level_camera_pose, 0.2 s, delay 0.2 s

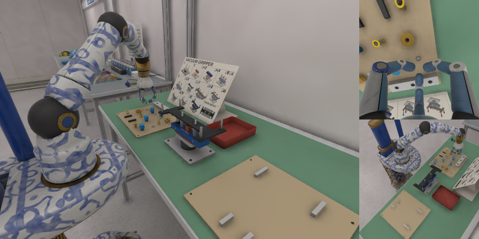R -191 369 972, 0 100 -1, 20 1 98, 19, tips 0 -17 133, 15 9 132, -15 9 133. Base. Camera 1269, -1 44 90, 100 1 0
R452592493500600499520501598019t500500500i500500500m500500500 B500500500

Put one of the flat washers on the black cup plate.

R452598493500600499520501598024t500497500i503501500m497501500
